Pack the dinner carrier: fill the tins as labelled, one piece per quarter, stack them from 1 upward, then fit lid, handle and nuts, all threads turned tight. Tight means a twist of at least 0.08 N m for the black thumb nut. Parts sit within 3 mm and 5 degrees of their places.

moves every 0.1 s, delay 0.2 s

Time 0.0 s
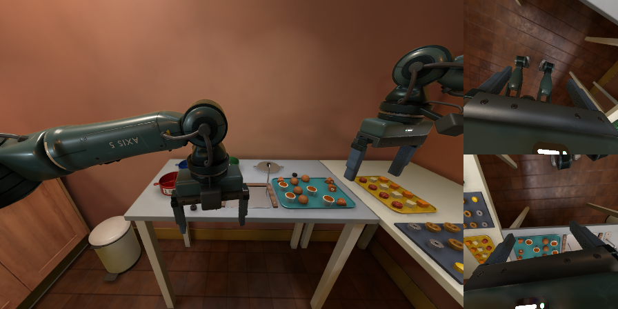C526 R580552326500600500401500484110e618508263 L489571308500600500599500517110e416531294 E491526

hold
R500498500 L500498500
R500492500e500492500 L500492500e500492500
R500484500e500484500 L500484500e500484500
R500478500e500479500 L500478500e500479500
R500474500e499477500 L500474500e501477500
R500474500e499476500 L500474500e501476500
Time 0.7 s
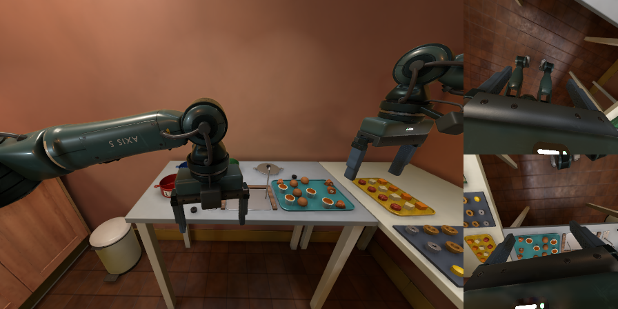C526 R580552326500600500401500484110e617509263 L489571308500600500599500517110e416531294 E491526

R500477500e499477500 L500477500e500477500
R500480500e500479500 L500480500e500479500
R500480500e500480500 L500480500e500479500
R500480500e500480500 L500480500e500480500
R500481500e500480500 L500481500e500480500
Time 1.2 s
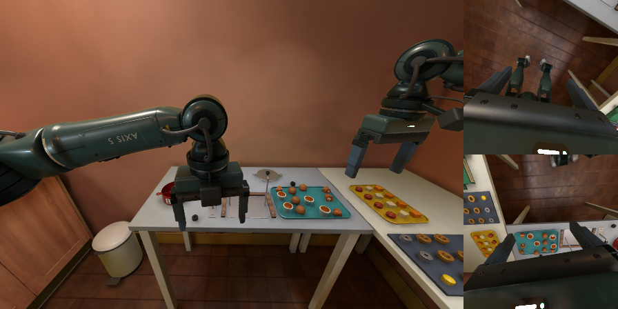C526 R580550326500600500401500484110e617509263 L489570308500600500599500517110e416531294 E491526

R500481500e500480500 L500481500e500480500
R500485500e501482500 L500485500e499482500
R500492500e502488500 L500492500e499489501
hold
hold
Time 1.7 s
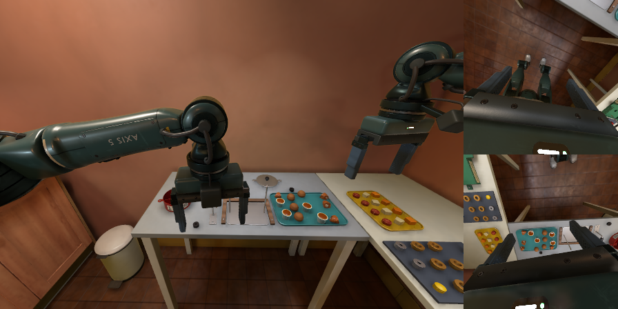C526 R580552326500600500401500484110e617509263 L489571308500600500599500517110e416531294 E491526

hold
hold
hold
B504500502
B513501507
B526502513
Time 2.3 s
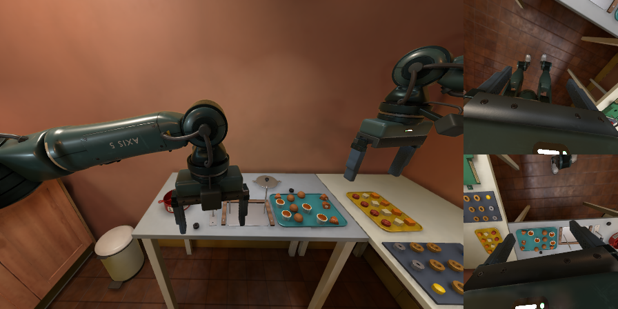C526 R580552327500600500401500484110e617508263 L489571308500600500599500517110e416531295 E491526

B538503519
B548503523
B555504527
B561505531
B564506532
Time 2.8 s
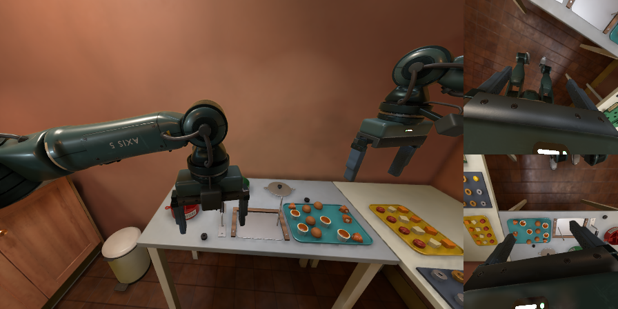C526 R580552327500600500401500484110e619508259 L489571308500600500599500517110e417531292 E491526

B565506533
B563506532
B559505530
B553504526
B544503522
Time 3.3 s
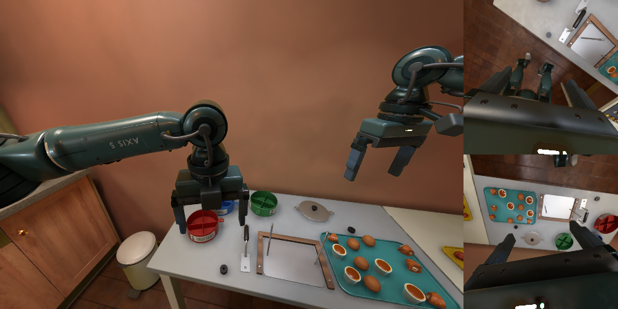C526 R580552326500600500401500484110e619508258 L489571308500600500599500517110e418531292 E491526

B534503517
B522502512
B510501506
hold
hold
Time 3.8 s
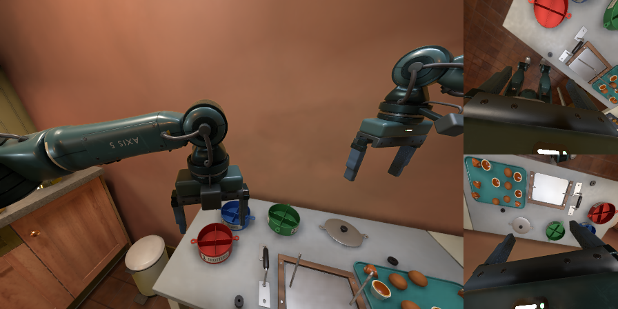C526 R580552326500600499401500484110e618508261 L489572308500600500599500517110e417531294 E491526

hold
hold
hold
hold
hold
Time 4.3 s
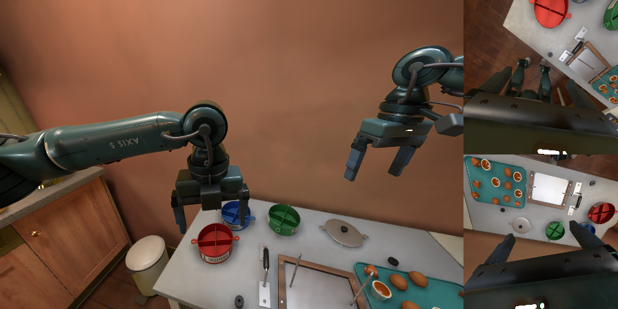C526 R580552326500600500401500484110e618508262 L489571308500600500599500517110e416531294 E491526

E495502
E473512
E442527
E410541
E392549
E393549
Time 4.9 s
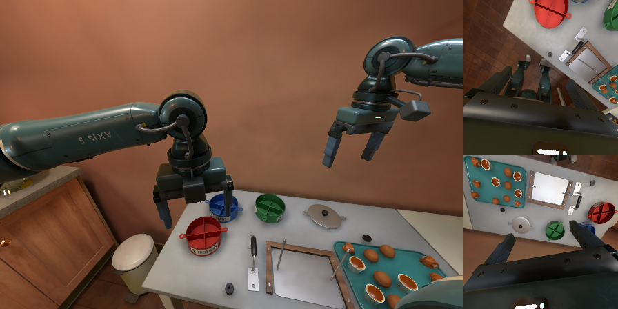C529 R565551337500600500404500471110e612507279 L478570306500600500595500530110e408529282 E483529

E415539
E448524
hold
hold
hold
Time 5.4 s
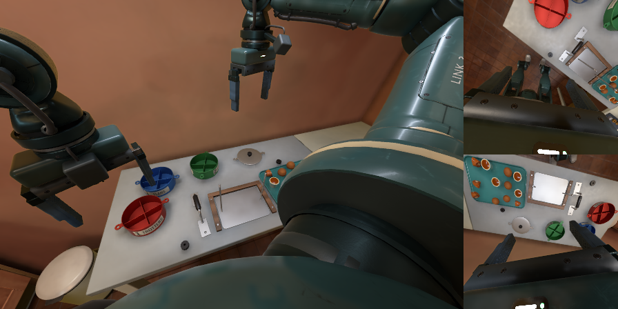C541 R510546356500600500427500431110e577502325 L445565290500600500572500569110e393525237 E457541

hold
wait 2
L493503493500497500500
L484506484500492500500
L473510474500488500500
L466512468500485500500
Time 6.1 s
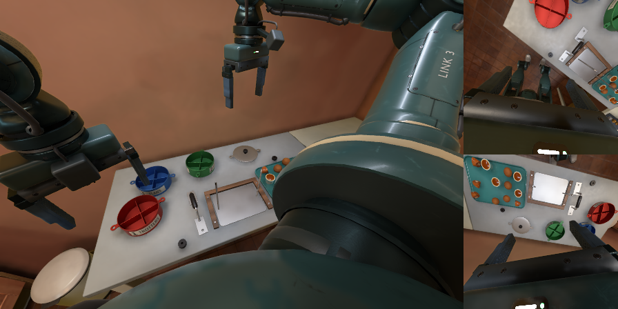C542 R508546356500600500429500430110e575502326 L443566288500600500570500572110e392525234 E456542

L463514465500483500500
L464514464499482500500
L464514464499482500500
L463513465499483500500
L463514465500484500500e493510445
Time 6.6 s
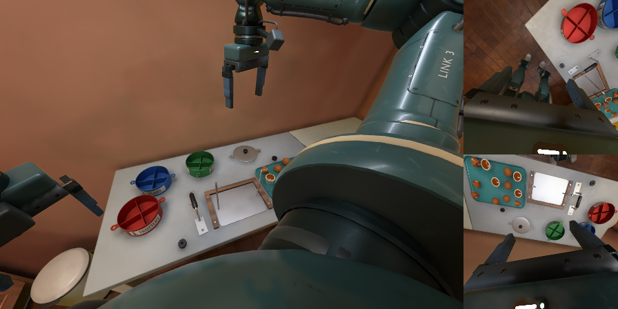C542 R508546356500600500429500430110e576502326 L426572271500600501547499588110e381530212 E456542

L463514464500483500500e498507444
L464514464500483500500
L463514464499483501500
L463514465499483501500
L463513465499483500500
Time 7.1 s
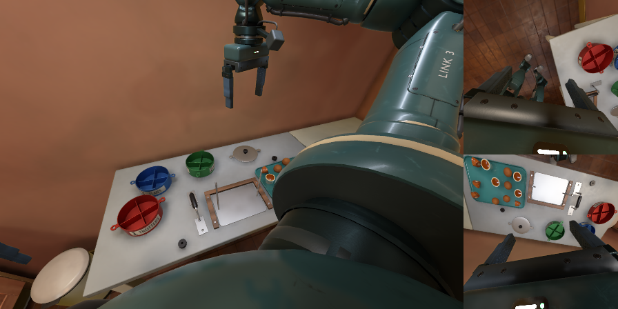C542 R508546356500600500429500430110e576502326 L406580252500600501517499599110e378536183 E456542

L463513465500483500500
L465513466500484500500
L471511472500486501500
L480508481500490501500
L489504490499495500500
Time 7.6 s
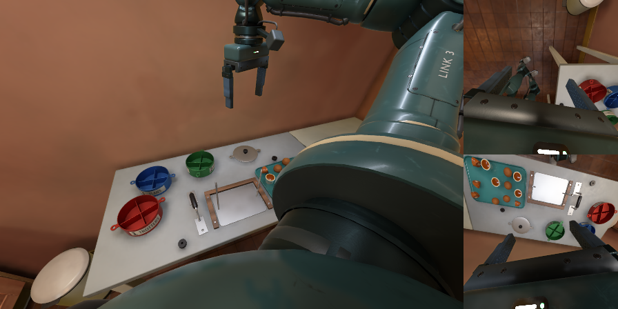C542 R508546356500600500429500430110e576502326 L387587232500600500485500599110e385541158 E456542

hold
hold
hold
hold
hold
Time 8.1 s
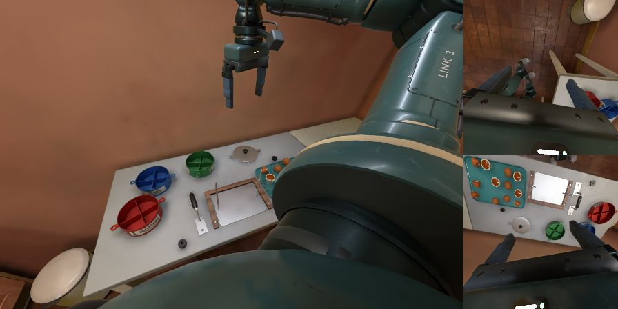C542 R508546356500600500429500430110e576502326 L381589227500600500476500597110e388542153 E456542

R501500501500501500500
R503500502501503500500
R507499504502505499500
R511498505502507499500e505498494
R514498507503510499500e507496491
R518498509504513499500e509497490
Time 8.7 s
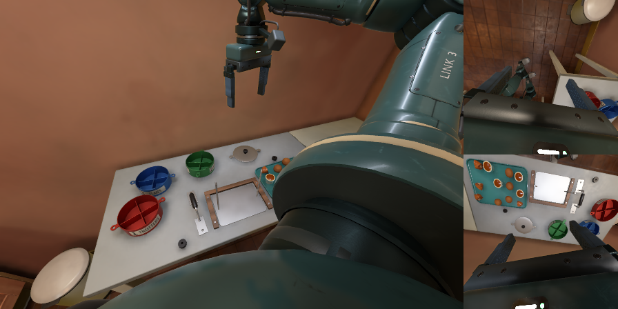C542 R510546358501600501425502434110e576502326 L381589227500600500476500597110e388542153 E456542

R522498510504516499500e510498489
R526498511504519499500e512499488
R530498511505521499500e514499486
R534498511506522499500e515500484
R537499511505524499500e516502483
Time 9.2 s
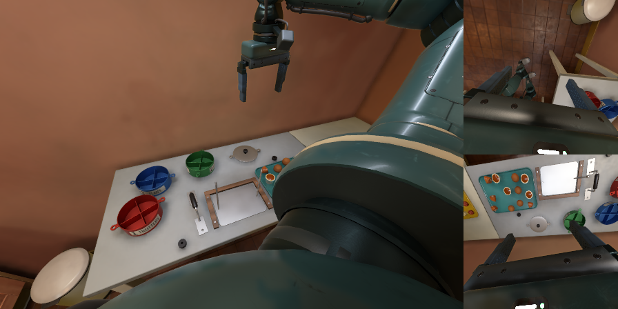C542 R521545363504600508409507459110e582501320 L381589227500600500476500597110e388542153 E456542

R540501510505526500500e517504482
R543503508505527500500e519506481
R544505506505528501500e519509481
R544508504504529502500e519511481
R545512502503529503500e519514481
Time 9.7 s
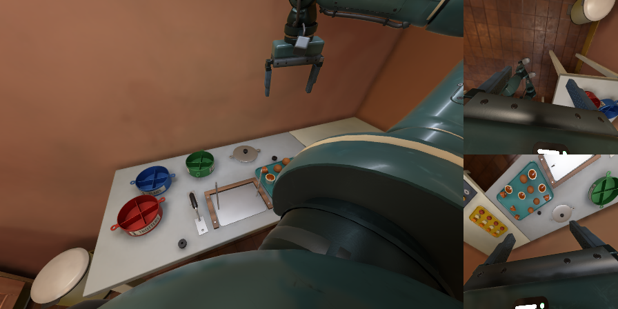C542 R543545368509599514400508505110e591503311 L381589227500600500476500597110e388542153 E456542

R544515499503529503500e519516481
R542518497502528503500e518518481
R539522495501528504500e516520483
R535525494500527504500e515523485
R531527493499525504500e513524488
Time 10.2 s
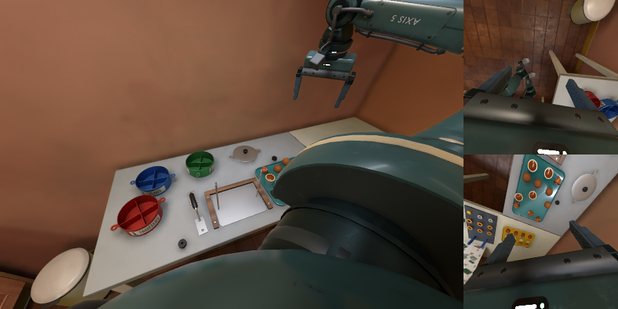C542 R566553368510598514417501556110e602512300 L381589227500600500476500597110e388542153 E456542

R526529492499523504500e512525488
R521530492498522504500e511525488
R517530491498520504500e508525492
R513529492498518504500e507524492
R510528492498516504500e505522494
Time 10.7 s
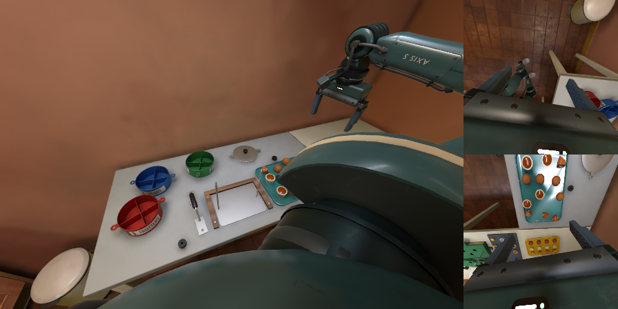C542 R580569364507599508450497587110e609525293 L381589227500600500476500597110e388542153 E456542

R506526493497514503500e504519495
R504523494497512503500e503517496
R501520495498509503500e502518498
R501516496498507502500e501513499
R500513497498506501500e501511499
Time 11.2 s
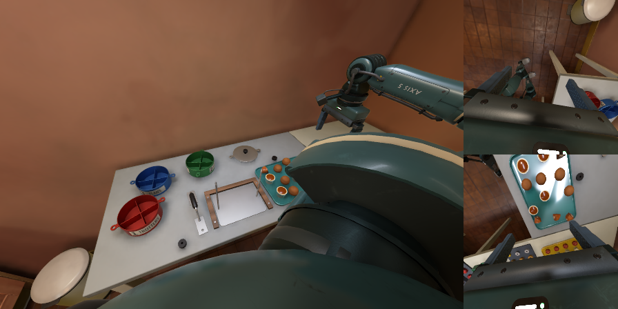C542 R585583360502600502476498597110e611536290 L381589227500600500476500597110e388542153 E456542

R499509498499505501500e501508498
R499504499e500504500
hold
R500500500
hold
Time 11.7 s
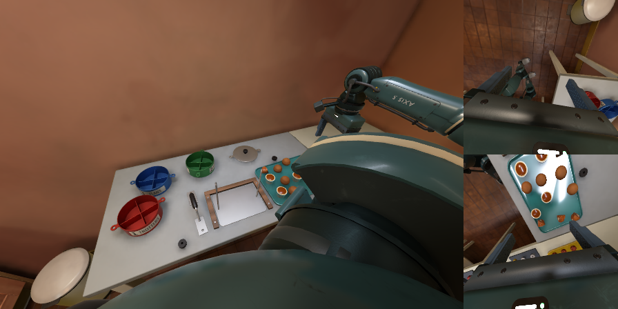C542 R585588359500600500484500599110e612541289 L381589227500600500476500597110e388542153 E456542

hold
R504509500500500500460
R508518500500500500460
R514530500500500500460
R518538500500500500460e502505495
R520543500500500500460e501508496 Le500499500
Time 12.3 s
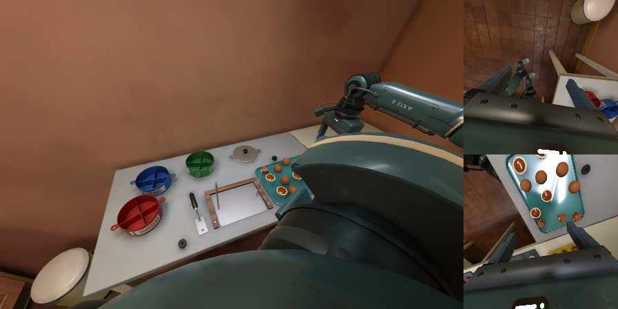C542 R587593359500600500484500599095e612542289 L381589227500600500476500597110e388542153 E456542

R520543501500500500461e500507498
R520543501e499507502
R520543500e499508504
R519544500e499508504
R517542500e498510507 Le500499499
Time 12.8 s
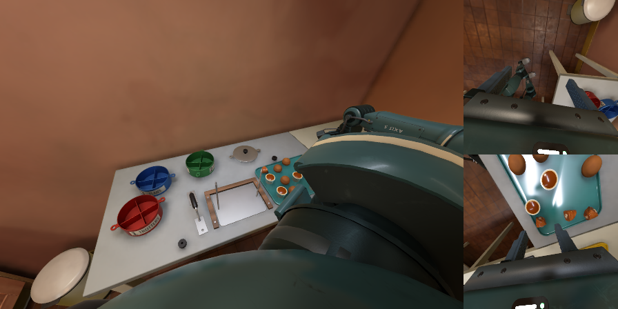C542 R597617359500600499484501599050e612545288 L381589227500600500476500597110e388542153 E456542

R511533501e498508506
R505523501e498506506
R501512500
R500503500
hold
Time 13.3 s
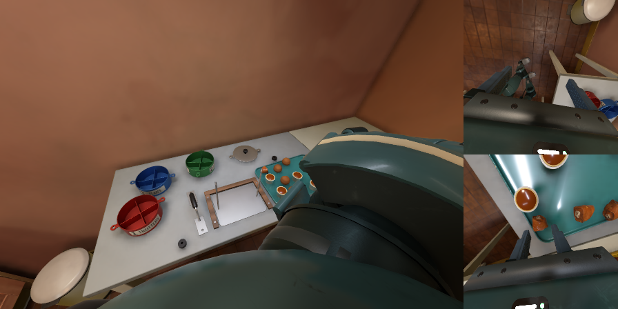C542 R604635360500600500484500599042e611549291 L381589227500600500476500597110e388542153 E456542

hold
R500507499500499500500
R501514499500498500500
R500515500500498500500
R500513500
hold
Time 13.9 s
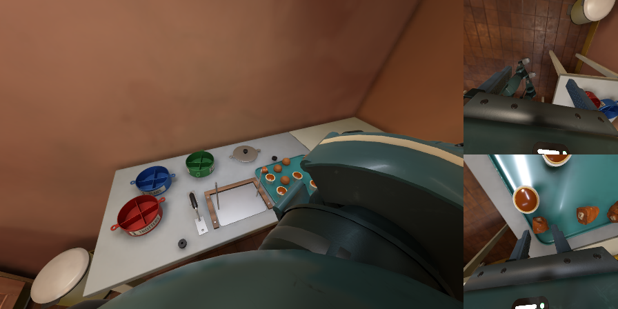C542 R604638359500600500482500598042e611550292 L381589227500600500476500597110e388541153 E456542

R500502500
hold
R500500500500500500497
R500500500500500500496
hold
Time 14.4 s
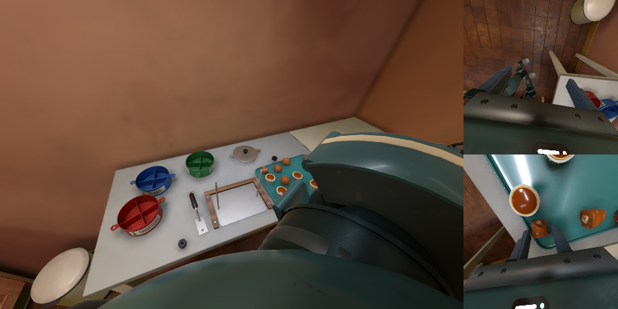C542 R604641359500600500482500598042e610551294 L381589227500600500476500597110e388541153 E456542

R500500500500500500497
hold
R500500500500500500497
hold
hold
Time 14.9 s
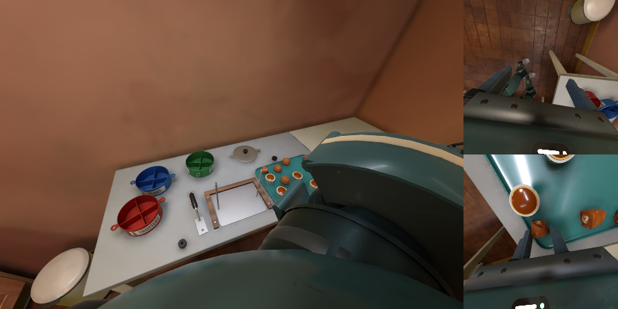C542 R604641359500600500482500598036e610551294 L381589227500600500476500597110e388541153 E456542

hold
hold
R500486500
R498471500e503495491
R487465497500501500500e504491486
R473465494500502500500e503490490
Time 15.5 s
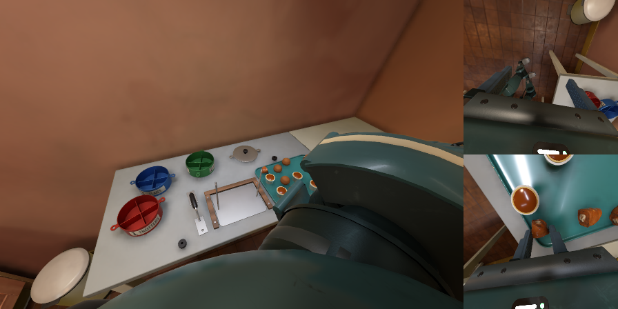C542 R604637359500600500482500598034e611550293 L381589227500600500476500597110e388541153 E456542

R461468491499502500500e502491493
R454473489499502500500e501494497
R450474488500502501500e500496500
R451474488500502501500e499498504
R450474489500502501500e498496510
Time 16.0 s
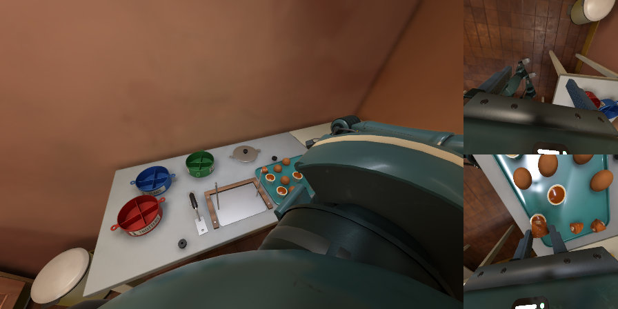C542 R586620355501600499485501599034e612546288 L381589227500600500476500597110e388541153 E456542

R450475489499503500500e497499515
R450475489499503500500
R451475489
R451475488500502501500
R450476489500503501500e487503533
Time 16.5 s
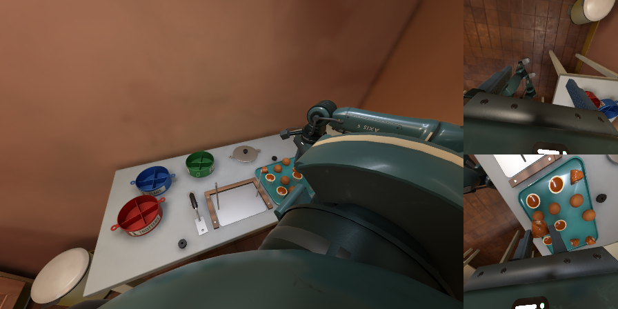C542 R556605349501600500489500599034e610544297 L381589227500600500476500597110e388541153 E456542

R448481488
R447486488499502500500
R447492488499503500500
R445497487
R444500487500502501500
